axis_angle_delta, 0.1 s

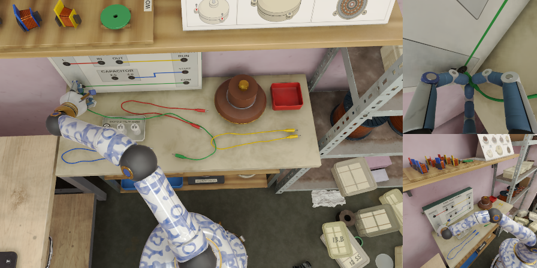R 697 352 53, 77 -7 -63, -63 5 -77, 10, tips 0 -11 131, 11 6 131, -13 6 132. Base. Camera 55 -16 1129, 36 -4 -93, -13 -99 -1

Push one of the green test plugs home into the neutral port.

position: 0.3 0.0 0.3; rotation: 0.08 -0.91 -0.41 0.1; gripper: 0.0; thumb: 0.0 0.4 -0.3; index: -0.9 -0.4 -0.6; middle: 1.0 -0.4 -0.7
base: 0.0 0.0 0.0
